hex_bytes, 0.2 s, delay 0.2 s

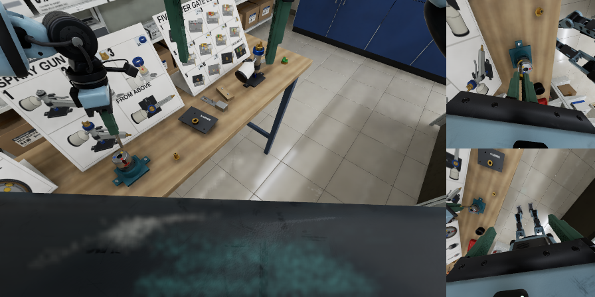R 5 136 254, 0 100 0, 100 0 -4, 110. L -285 365 308, -4 97 -22, 42 -18 -89, 7. Base. Camera 529, 0 83 56, 100 0 0

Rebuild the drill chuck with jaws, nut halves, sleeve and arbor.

8008008008008008000007FF8038B1800800800FFC800800800
